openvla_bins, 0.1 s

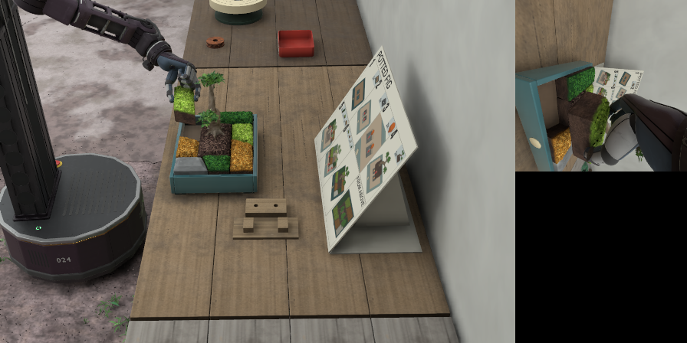R -176 -178 1611, 10 94 -33, 99 -8 7, 29, tips 12 10 104, 13 65 105, 5 38 53, -8 36 47, -19 35 42. Base. Camera 957, -2 -80 -59

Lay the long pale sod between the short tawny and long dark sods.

130 132 132 127 132 131 43 128 128 128 128 128 128 128 128 128 128 128 128 128 128 128 128 128 128
